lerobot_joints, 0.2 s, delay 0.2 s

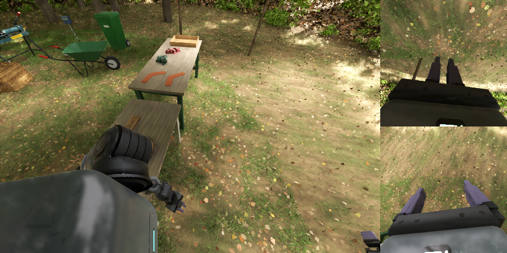R joints 39 7 -20 83 -27 -65 -132, 732 -101 1169, 75 16 -64, 10 -99 -13, 94. L joints -54 3 1 112 -24 -31 -19, 141 163 799, 37 -33 -87, 63 78 -2, 20. Torso joints 579. Base. Head 80 52. Camera 173 74 1705, 11 61 -79, 98 -18 0
{"right_j1.pos": 38.7, "right_j2.pos": 6.6, "right_j3.pos": -19.7, "right_j4.pos": 83.2, "right_j5.pos": -27.1, "right_j6.pos": -65.0, "right_j7.pos": -132.4, "right_grip.pos": 100, "left_j1.pos": -54.3, "left_j2.pos": 2.9, "left_j3.pos": 0.7, "left_j4.pos": 111.8, "left_j5.pos": -23.9, "left_j6.pos": -31.3, "left_j7.pos": -18.9, "left_grip.pos": 21, "t1.pos": 578.8, "forward.pos": 0.0, "left.pos": 0.0, "turn_left.pos": 0.0, "pan.pos": 79.9, "tilt.pos": 52.1}

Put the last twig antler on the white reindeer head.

{"right_j1.pos": 38.8, "right_j2.pos": 6.6, "right_j3.pos": -19.7, "right_j4.pos": 83.2, "right_j5.pos": -27.1, "right_j6.pos": -65.0, "right_j7.pos": -132.4, "right_grip.pos": 100, "left_j1.pos": -58.8, "left_j2.pos": 12.6, "left_j3.pos": 1.8, "left_j4.pos": 112.9, "left_j5.pos": -35.7, "left_j6.pos": -27.2, "left_j7.pos": -18.3, "left_grip.pos": 21, "t1.pos": 578.8, "forward.pos": -0.1, "left.pos": 0.0, "turn_left.pos": 0.0, "pan.pos": 79.9, "tilt.pos": 52.1}
